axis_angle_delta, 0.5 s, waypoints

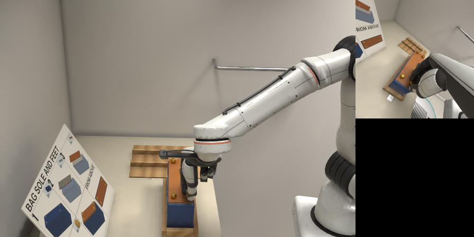R 520 94 140, 1 1 -100, 24 -97 0, 6, tips 20 52 176, 33 84 178, 9 76 177, -14 57 93, -30 56 84. Base. Camera 431 1058 862, 12 -89 -45, -99 -16 4

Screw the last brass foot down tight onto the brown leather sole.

position: 0.5 0.0 -0.2; rotation: 0.00 0.00 -1.00 55.4; gripper: 0.0; thumb: 0.1 0.9 -0.3; index: -0.1 -0.3 -0.1; middle: -0.1 -0.5 -0.3; ring: 0.0 0.0 -0.3; little: 0.1 0.1 -0.3
base: 0.0 0.0 0.0
